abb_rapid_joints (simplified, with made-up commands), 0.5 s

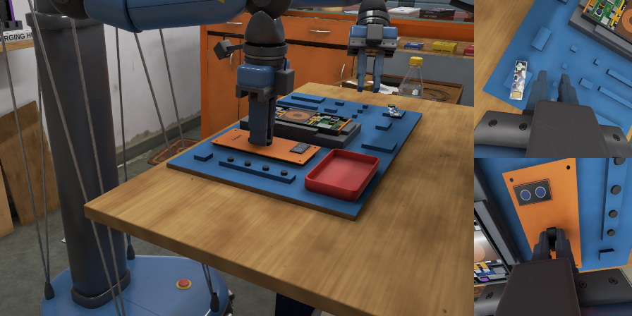R joints -14 6 92 0 -97 14, 462 -118 33, 0 0 -100, 0 -100 0, 13. L joints 11 14 81 35 -89 -81, 556 182 69, 19 -54 -82, -94 -33 0, 21. Torso joints 845. Base. Camera 771 -738 296, -45 79 -40, 86 50 2
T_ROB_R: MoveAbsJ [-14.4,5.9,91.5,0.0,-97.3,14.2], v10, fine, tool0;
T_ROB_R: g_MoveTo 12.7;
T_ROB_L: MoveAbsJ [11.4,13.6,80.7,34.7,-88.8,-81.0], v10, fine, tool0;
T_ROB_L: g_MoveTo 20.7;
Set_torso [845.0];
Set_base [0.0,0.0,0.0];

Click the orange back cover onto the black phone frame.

T_ROB_R: MoveAbsJ [-14.4,5.8,91.6,0.0,-97.4,14.2], v10, fine, tool0;
T_ROB_R: g_MoveTo 0.0;
T_ROB_L: MoveAbsJ [15.3,23.1,63.7,36.0,-84.4,-88.3], v150, fine, tool0;
